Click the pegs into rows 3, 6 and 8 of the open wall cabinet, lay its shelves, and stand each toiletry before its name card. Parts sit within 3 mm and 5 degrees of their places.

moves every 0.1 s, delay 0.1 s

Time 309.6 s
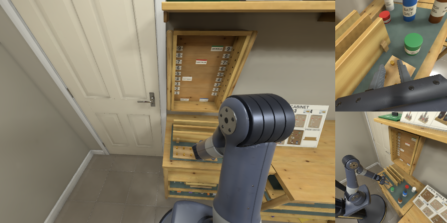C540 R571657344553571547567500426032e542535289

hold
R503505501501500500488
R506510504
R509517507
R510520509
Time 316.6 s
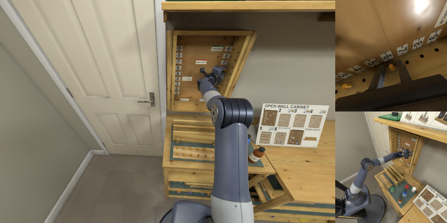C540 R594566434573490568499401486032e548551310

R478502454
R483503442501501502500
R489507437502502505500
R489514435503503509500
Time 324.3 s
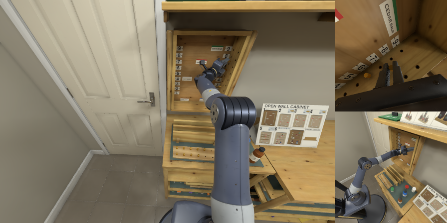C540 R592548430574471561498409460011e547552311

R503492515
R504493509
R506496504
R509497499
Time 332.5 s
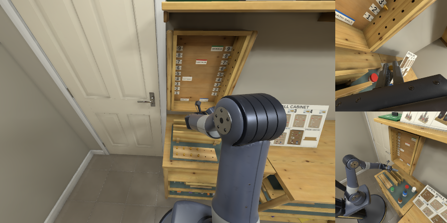C540 R582606384580515558528405484011e541537291

R516471540489490477500
R517476545491491480500
R514485544495494488500
R512493539498497495500
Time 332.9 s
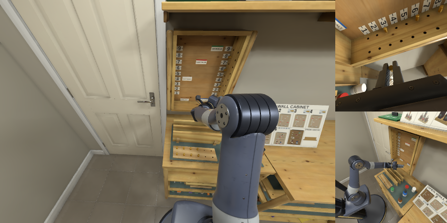C540 R588596403575501566501400500011e545541299

R507498527
R504500516
R502500506
R501499501500500500500
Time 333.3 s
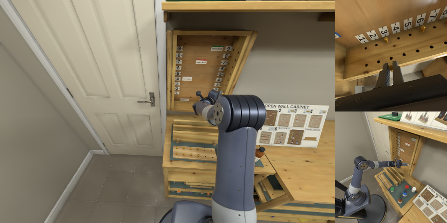C540 R591596411574500567500400500011e546545304

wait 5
R500499498
hold
R501499498
hold
hold
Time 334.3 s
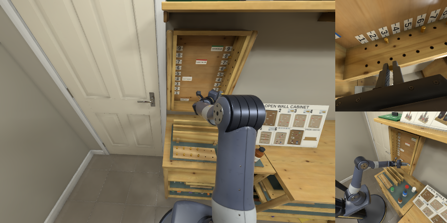C540 R590596411575500567500400500011e546545304

R501499506500499500500
R502499515
R503499518
R504498517
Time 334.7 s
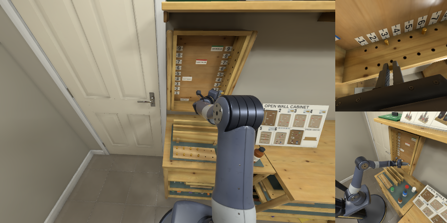C540 R591596416574500567500400500011e547548307

R504498511
R505499505
R509499500
R513499498
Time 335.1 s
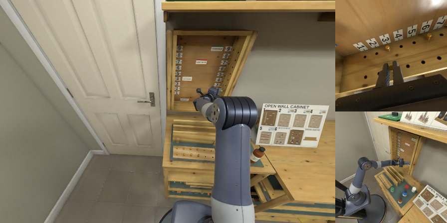C540 R593596420574500567500400500011e548550309

R513499497
R514499497
hold
hold
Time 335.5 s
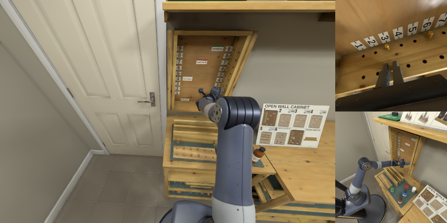C540 R597596420573500568500400500011e550550309

R503499498
R500499498
R500499498
hold
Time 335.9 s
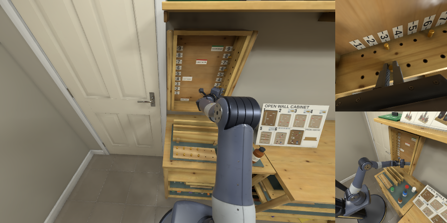C540 R596596420573500568500400500011e549550309

hold
R501499498501500500521
hold
hold
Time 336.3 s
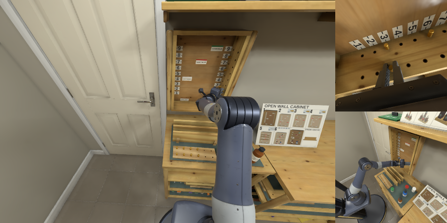C540 R596596420574500568500400500020e549550309

hold
hold
hold
R497499495
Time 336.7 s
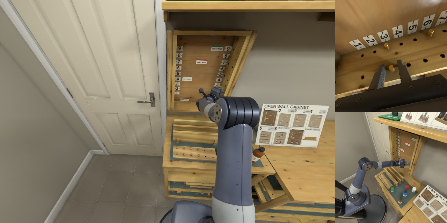C540 R596596420574500568500400500032e549550309

R491499490
R484498480
R477499467
R475501454501501503500
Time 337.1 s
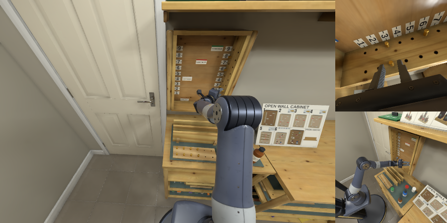C540 R589596411573500568500400500032e546545304

R478507445503504508500
R479514441507507514500
R478520444510509521500
R478524448511510525500
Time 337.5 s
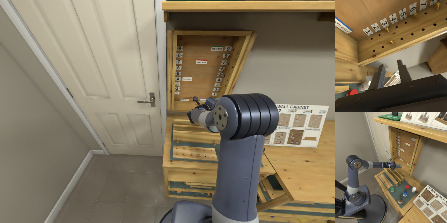C540 R579601388578509562520403489032e541537291

R478526453512511526500
R478527458512512526500
R478527460512512527500
R478527461512512527500
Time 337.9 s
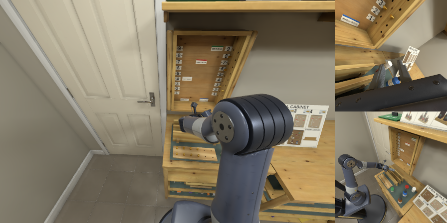C540 R569612369580529552551420467032e537533283

R477528461512512527500
R477528461512512527500
R476527461512511528500
R476528462512511528500
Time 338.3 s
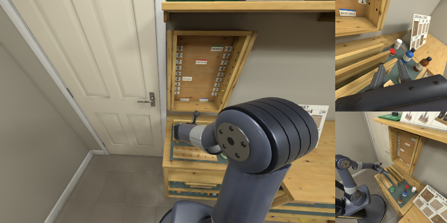C540 R559624352572551547569453445032e536530274

R476530463512512527500
R477537466512511526500
R479546470510509524500
R485549478507507518500
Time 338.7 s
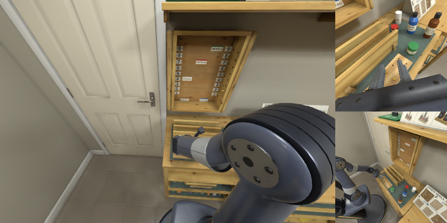C540 R549640338557567547570490429032e535529271

R493546488504505511500
R498536496
R501523499500500502500
R501511499500500501500
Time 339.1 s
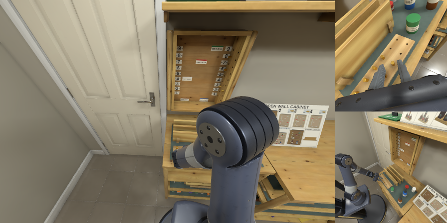C540 R547656335553571547567500426032e528534283

R501504499
hold
hold
R501499500
R502502501500500500488
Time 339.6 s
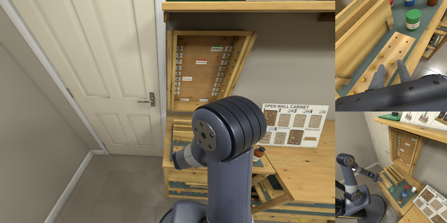C540 R547657335553571547567500425032e528535284

R505506504
R508513507
R511519509
R512519508
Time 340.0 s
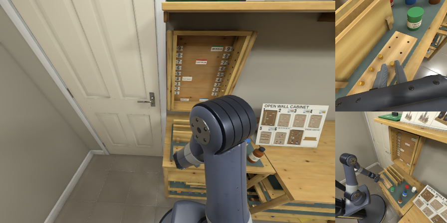C540 R550662337553571547567500425020e527539291

R509515506
R505508504501500500481
hold
R501500499
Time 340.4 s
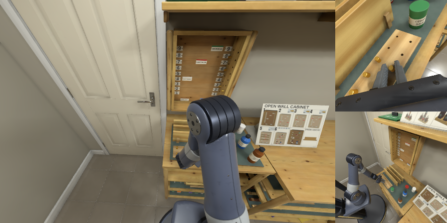C540 R552667340553570547566500425012e527542297

hold
hold
hold
R501496500
R501488500
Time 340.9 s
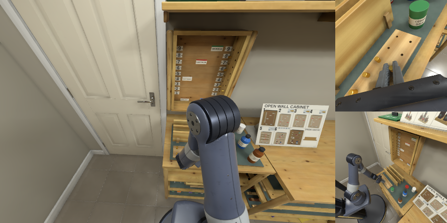C540 R552666339553570547567500425011e527542296

R501476500499499498500
R502463501497498494500
R504454506495496488500
R508447511493494482500
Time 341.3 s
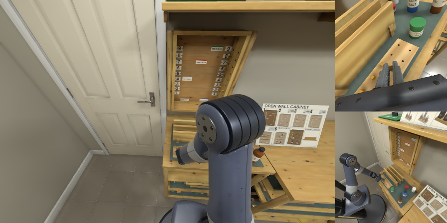C540 R553652341558567547569491428011e531534284

R512443517492493478500
R516442523491492475500
R520445528490492474500
R523446532490492473500
